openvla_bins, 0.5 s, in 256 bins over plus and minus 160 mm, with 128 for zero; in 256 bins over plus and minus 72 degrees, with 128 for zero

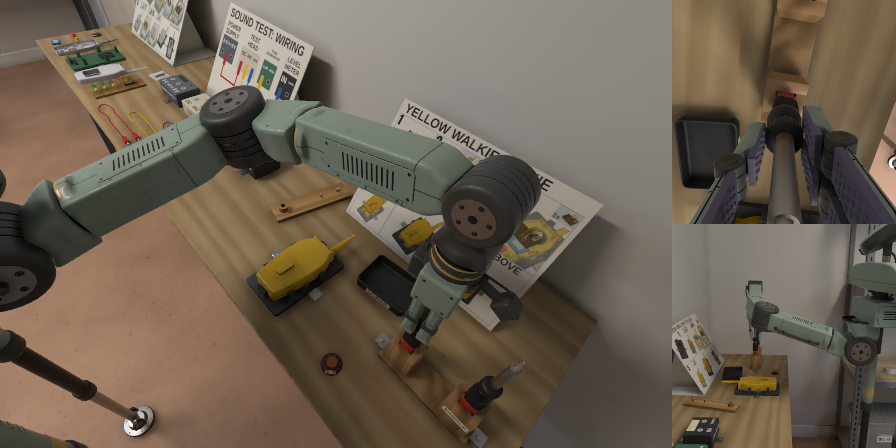R 131 141 502, -6 66 75, -62 56 -55, 26. Base. Camera 1407, 6 -66 -75

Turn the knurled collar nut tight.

128 128 128 121 198 207 3 128 128 128
